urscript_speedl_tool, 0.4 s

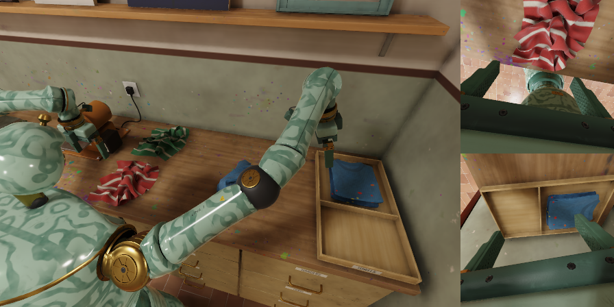R 278 433 479, 30 95 -4, 11 0 99, 110. L -510 520 572, 0 100 0, 96 0 -29, 110. Base. Camera 738, -1 68 73, 100 1 0

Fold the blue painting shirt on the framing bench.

speedl(in_tool([0.143, 0.090, 0.007, 0.04, 0.01, 0.12]), a=5) # right
rq_move(0) # right
speedl(in_tool([0.000, 0.000, 0.000, 0.00, 0.00, 0.00]), a=5) # left
rq_move(0) # left
set_base([0.000, 0.000, 0.000])
